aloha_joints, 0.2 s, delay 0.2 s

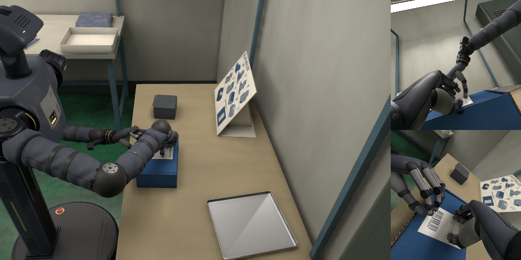R joints 83 27 -95 93 -86 45 161, 514 24 875, 1 1 -100, 17 99 1, 36, tips 15 22 125, 21 72 125, 3 73 126, -13 72 121, -28 74 109. L joints -28 1 -21 123 -21 5 27, 427 26 888, 80 -44 -41, -48 -5 -88, 16, tips 15 -31 124, 21 -62 125, 4 -62 125, -12 -63 122, -27 -64 109. Torso joints 657. Base. Camera 532 -962 1780, 9 77 -63, 100 -8 4
[-0.481, 0.013, -0.373, 2.145, -0.373, 0.088, 0.471, 0.17, 0.015, -0.031, 0.124, 0.021, -0.062, 0.125, 0.004, -0.062, 0.125, -0.012, -0.063, 0.122, -0.027, -0.064, 0.109, 1.442, 0.474, -1.666, 1.628, -1.508, 0.785, 2.815, 0.37, 0.015, 0.022, 0.125, 0.021, 0.072, 0.125, 0.003, 0.073, 0.126, -0.013, 0.072, 0.121, -0.028, 0.074, 0.109, 0.657, 0.000, 0.000, 0.000]

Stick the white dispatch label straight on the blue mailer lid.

[-0.490, 0.104, -0.326, 2.220, -0.325, 0.051, 0.519, 0.17, 0.015, -0.031, 0.125, 0.021, -0.061, 0.126, 0.004, -0.062, 0.125, -0.012, -0.062, 0.122, -0.028, -0.064, 0.109, 1.444, 0.471, -1.666, 1.624, -1.502, 0.793, 2.814, 0.41, 0.015, 0.020, 0.125, 0.021, 0.074, 0.125, 0.004, 0.074, 0.125, -0.013, 0.074, 0.121, -0.028, 0.076, 0.109, 0.658, 0.000, 0.000, 0.000]
